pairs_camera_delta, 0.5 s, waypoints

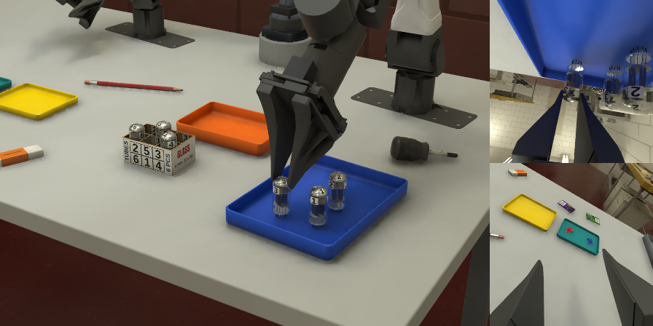R -341 -297 1468, -44 68 -59, -79 -61 -10, 75. L 49 16 979, -47 85 -26, 80 28 -53, 21. Camera 506, 0 -90 -45

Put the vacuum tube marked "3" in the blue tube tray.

R: position x=+0 y=+0 z=+0 | L: position x=-1 y=+3 z=+0 rotation rx=+0.0 ry=-0.1 rz=+0.0 grip=+16
